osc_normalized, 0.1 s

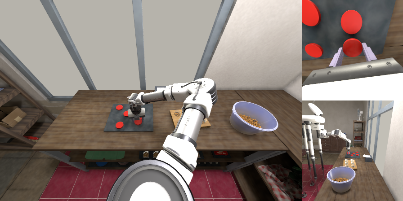R 674 91 812, 0 0 -100, 12 -99 0, 57. Base. Head -1 45. Camera 251 -1 1456, 70 -1 -71, -1 -100 0

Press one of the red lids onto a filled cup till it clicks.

[0.035, -0.136, 0.033, 0.002, 0.009, -0.045, 0.15, 0.000, 0.000, 0.000, 0.000, 0.000]
